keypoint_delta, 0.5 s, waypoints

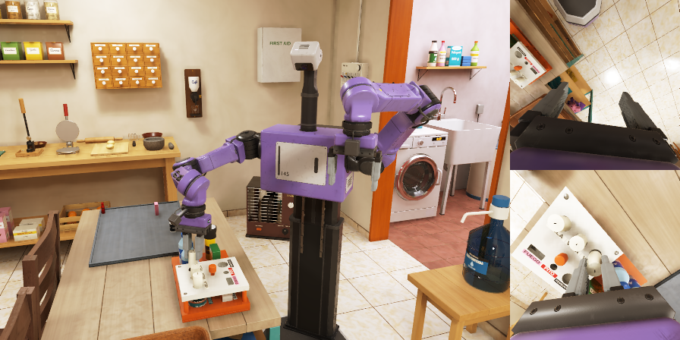R -183 564 1026, -4 100 -9, -96 -1 27, 26. L 243 304 912, 0 100 0, 90 0 -44, 94. Base. Camera 1534, 0 29 96, 100 0 0

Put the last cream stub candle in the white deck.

R500505501492500500507500496 L500500500 B500500500
